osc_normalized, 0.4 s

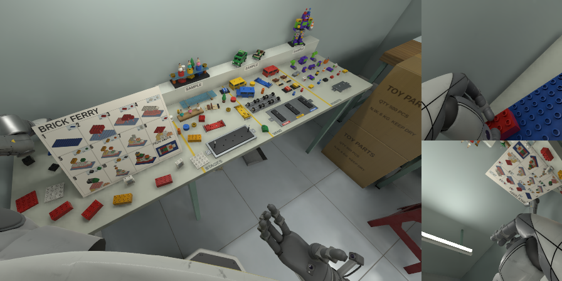R 228 -133 334, 13 28 95, 43 85 -31, 104, tips 9 -10 133, 25 112 135, 7 113 135, -11 113 131. L 506 802 34, 2 2 -100, -86 -50 -2, 5, tips 17 -35 123, 18 -65 124, 7 -48 73, -11 -44 65. Base. Camera 125 17 702, 59 11 -80, 19 -98 0

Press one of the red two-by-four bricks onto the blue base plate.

[-0.003, -0.003, 0.000, 0.000, 0.000, 0.000, -1.00, 0.000, 0.000, 0.000, 0.000, 0.000, 0.000, 0.000, 0.000, 0.000, 0.000, 0.000, 0.000, -0.002, -0.003, -0.063, 0.000, 0.000, 0.000, 1.00, 0.000, -0.005, 0.000, 0.002, 0.006, -0.004, 0.000, 0.000, 0.000, 0.000, 0.000, 0.000, 0.000, 0.000, 0.000]
